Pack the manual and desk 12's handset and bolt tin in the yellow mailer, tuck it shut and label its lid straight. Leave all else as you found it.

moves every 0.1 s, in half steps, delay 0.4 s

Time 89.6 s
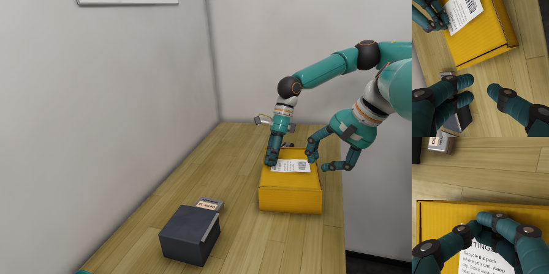C523 R535611439466589471516536592000t500493645i512503646m488501643e624545480 L553585389460583539559556442015t500517645i512484647m488485646e551525297

R546500487t500503498i500498499m500498499e526480520
R539512488t500506497i500496498m500495498
R525520492m500495498
R510518497t500499500i500501500m500500501
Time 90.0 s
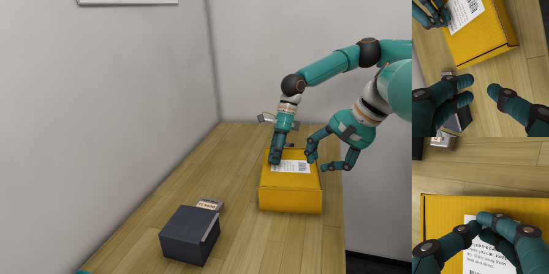C523 R540609437466589471516536592000t500493645i512503646m488506646e628542483 L553585389460583539559556442015t500517645i512484647m488485646e551525297

R503514501t500499500i500501500
hold
R503502498t500501500
R510492497i500499500m500503502
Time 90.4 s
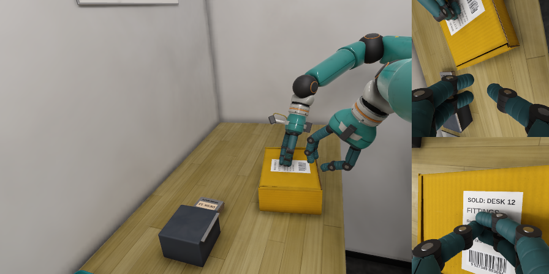C523 R546611436466589471516537592000t500494644i512503645m488502644e631541485 L553585389460583539559556442015t500517645i512484647m488485646e551525297

R522486494
R536486490
R539500488t500501500
R535514488m500499500
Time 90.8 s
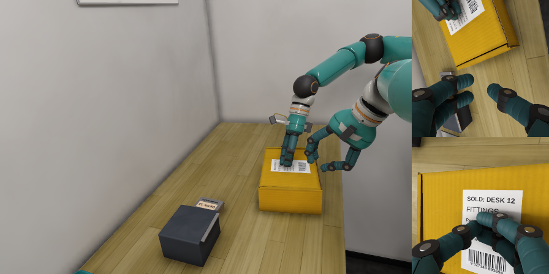C523 R547611435466589470516536592000t500493644i512504645m488503645e631541486 L553585389460583539559556442015t500517645i512484647m488485646e551525297

R520520495t500502500
R508518498
R504516500
R502514499
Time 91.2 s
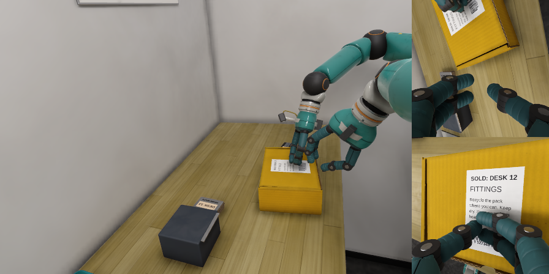C523 R555610433466589471516536592000t500494644i512503646m488504646e636539489 L553585389460583539559556442015t500517645i512484647m488485646e551525297

hold
hold
R502490499t500499500i500502500m500505502 Lt500509500i500491500m500491500
R504468502t500487501i500513501m500517503e507476500 Lt500517500i500483500m500482500
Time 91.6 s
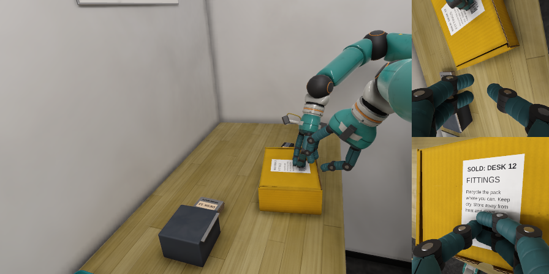C523 R555611433466589470516537592000t500493645i512504646m488501644e636540489 L553585389460583539559556442015t500517645i512484647m488485646e551525297

R513444525t500475501i500523501m500527502
R528436551t500473501i500522501 Li500490500m500490500
R540446572t500483500i500519500m500518500 Lt500504500
R545458583
R546466585t500498499 L500502500
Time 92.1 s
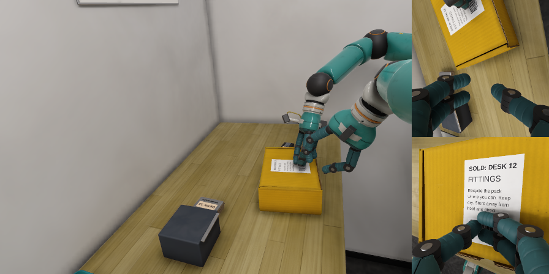C523 R556607434466589470516536592007t500486646i512510646m488510646e639536490 L553585389460583539559556442037t500528645i512474647m488473646e551525297

R545466583e571486518
R546466585e568484513
R545466583t500501500
R534474566
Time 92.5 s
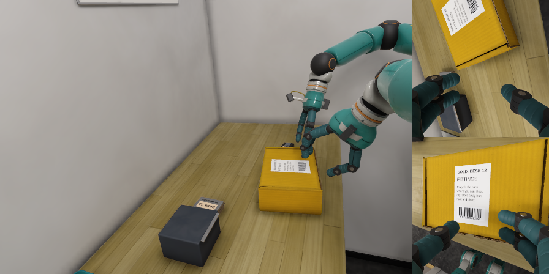C523 R565596450466589471517537592050t500465646i512532647m488532647e655533496 L553585389460583539559556442050t500534645i512467647m488467646e551525297

R522482545
R511492522
hold
hold
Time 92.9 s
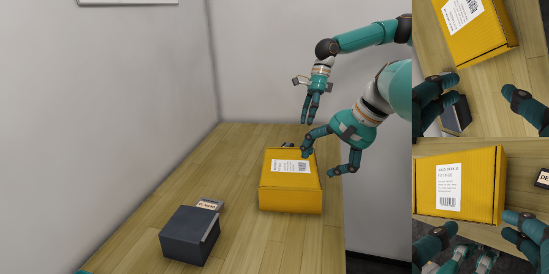C523 R574589466466589470516537592051t500465645i512533647m488533647e666531498 L553585389460583539559556442050t500534645i512467647m488467646e551525297

hold
hold
R500500500
L503500501
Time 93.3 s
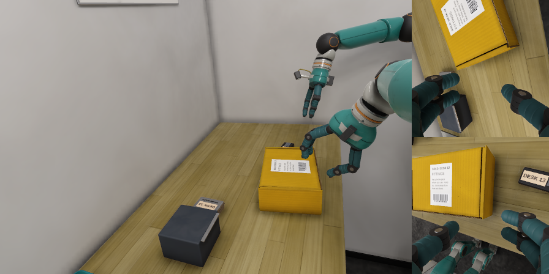C523 R577587472466589470517537592050t500466646i512533647m488533647e671530499 L553585389460583539559556442050t500534645i512467647m488467646e551525297

hold
hold
hold
hold
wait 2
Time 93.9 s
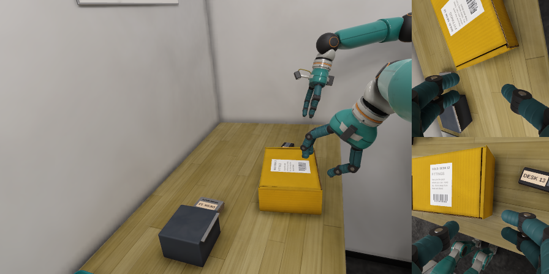C523 R577586472466589470517537592050t500466646i512533647m488533647e670530499 L554585389460583539559556442050t500534645i512467647m488467646e551525298

hold
hold
hold
hold
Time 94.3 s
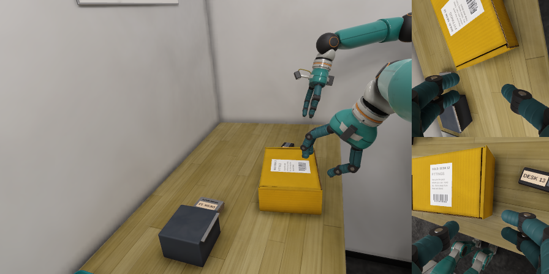C523 R577586472466589470517537592050t500466646i512533647m488533647e670530499 L554585389460583539559556442050t500534645i512467647m488467646e551525298

hold
hold
hold
hold
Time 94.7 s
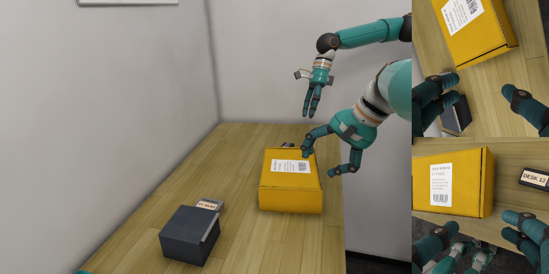C523 R577586472466589470517537592050t500466646i512533647m488533647e670530499 L554585389460583539559556442050t500534645i512467647m488467646e551525298

done
